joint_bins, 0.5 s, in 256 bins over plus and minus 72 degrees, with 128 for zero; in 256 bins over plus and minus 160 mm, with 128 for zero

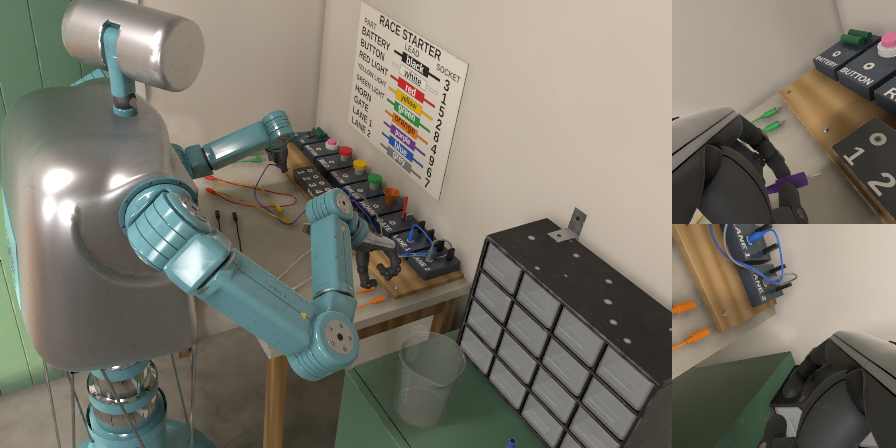R joints 50 32 -54 117 12 -103 35, 502 -199 134, 7 -42 -91, 99 16 0, 12, tips 18 28 107, 17 66 108, 6 44 75. L joints 34 19 -11 90 -16 -104 91, 543 392 73, 22 -1 -98, -3 -100 0, 1, tips 18 -34 106, 19 -56 108, 7 -45 62. Torso joints 316. Base. Camera -137 -1006 994, 44 69 -58, 87 -48 9

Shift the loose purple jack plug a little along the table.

128 128 128 128 128 128 128 31 128 128 128 128 128 128 128 128 128 129 120 135 100 107 139 180 0 128 128 128 128 128 127 128 128 128 128 128 128 128
